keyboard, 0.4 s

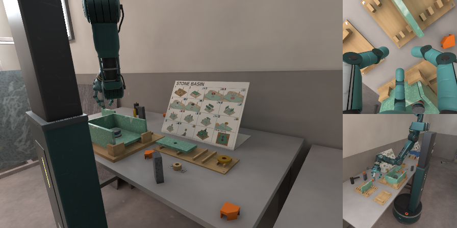R -420 234 1179, -5 99 14, 93 10 -35, 46, tips 0 -31 152, 27 16 152, -27 16 153. Base. Camera 383, -2 26 96, 100 7 0

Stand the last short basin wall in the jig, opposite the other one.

> a15 f12 w71 q8 j4
